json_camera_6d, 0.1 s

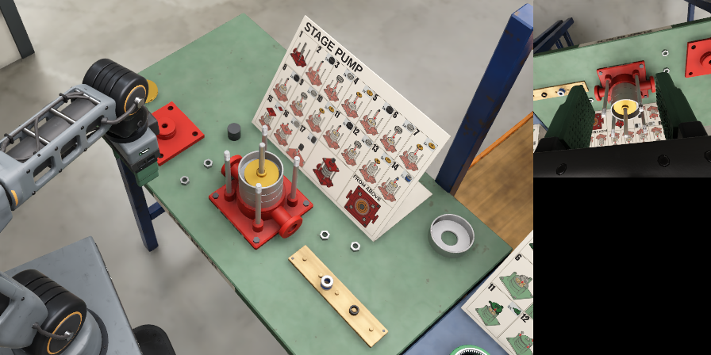R -220 -26 1069, -2 53 85, -63 -67 40, 60. Base. Camera 1254, 2 -53 -85
{"arm": {"position": [-0.220, -0.026, 1.069], "rotation": [-0.777, 0.525, -0.348, -0.629, -0.668, 0.398], "gripper": 0.060}, "base": [0.000, 0.000, 0.000]}

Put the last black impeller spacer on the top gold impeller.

{"arm": {"position": [-0.219, -0.026, 1.069], "rotation": [-0.777, 0.524, -0.349, -0.629, -0.668, 0.398], "gripper": 0.060}, "base": [0.051, 0.000, 0.008]}
